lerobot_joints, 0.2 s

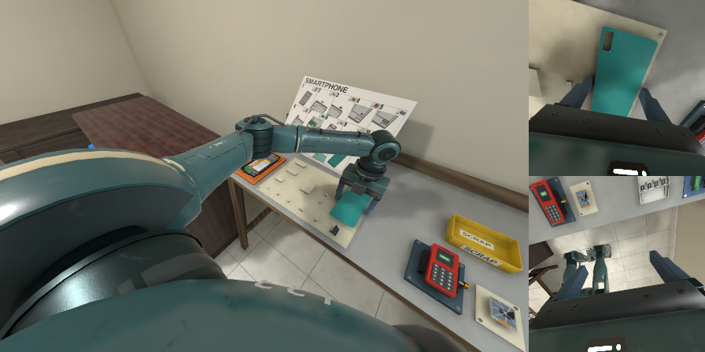R joints 113 77 -81 119 -69 114 -133, 330 -340 259, 0 0 -100, 0 -100 0, 110. L joints 78 20 -85 73 80 -87 54, 539 85 18, 0 -1 -100, 1 -100 1, 84. Torso joints 350. Base. Camera 91 56 460, 54 49 -68, 67 -74 0
{"right_j1.pos": 112.8, "right_j2.pos": 76.8, "right_j3.pos": -81.4, "right_j4.pos": 119.1, "right_j5.pos": -69.2, "right_j6.pos": 113.8, "right_j7.pos": -132.9, "right_grip.pos": 100, "left_j1.pos": 78.4, "left_j2.pos": 19.7, "left_j3.pos": -85.3, "left_j4.pos": 72.9, "left_j5.pos": 79.8, "left_j6.pos": -86.8, "left_j7.pos": 53.5, "left_grip.pos": 76, "t1.pos": 350.4, "forward.pos": 0.0, "left.pos": 0.0, "turn_left.pos": 0.0}

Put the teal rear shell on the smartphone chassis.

{"right_j1.pos": 112.8, "right_j2.pos": 76.8, "right_j3.pos": -81.4, "right_j4.pos": 119.1, "right_j5.pos": -69.2, "right_j6.pos": 113.8, "right_j7.pos": -132.9, "right_grip.pos": 100, "left_j1.pos": 78.4, "left_j2.pos": 19.7, "left_j3.pos": -85.3, "left_j4.pos": 72.9, "left_j5.pos": 79.8, "left_j6.pos": -86.8, "left_j7.pos": 53.1, "left_grip.pos": 67, "t1.pos": 350.4, "forward.pos": -0.1, "left.pos": -0.1, "turn_left.pos": 0.0}
